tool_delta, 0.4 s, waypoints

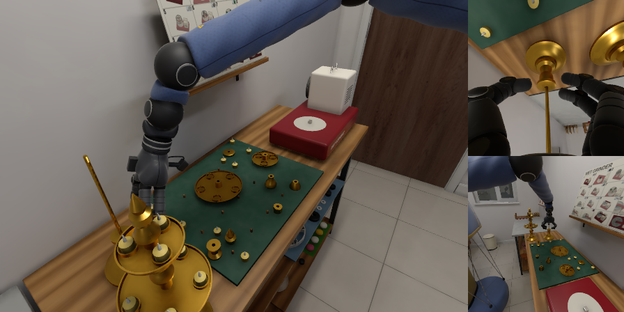R -248 452 417, -36 90 -25, 48 -5 -87, 48, tips 0 -36 158, 15 35 160, -15 34 160. Base. Camera 1373, -3 57 82, 100 5 0

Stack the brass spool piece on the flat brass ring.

R500501499500500500503t500498503i500502503m500503503 B500500500
